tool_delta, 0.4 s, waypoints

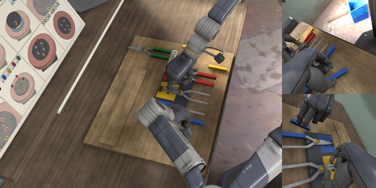R 88 1030 875, -1 100 0, -84 -1 -54, 12, tips 18 27 106, 17 66 108, 7 43 74, -10 40 66, -21 40 59. L 73 1041 696, 0 100 0, -63 0 -77, 24, tips 15 -28 125, 23 -66 125, 7 -66 126, -10 -40 66, -21 -39 59. Base. Camera 1094, -4 77 64, 100 5 0

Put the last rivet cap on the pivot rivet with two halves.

R502500501501501443501t500500500i500500500m500500500r500501499l500500500 L500500500t500500500i500500500m500500500r500500500l500500500 B500500500
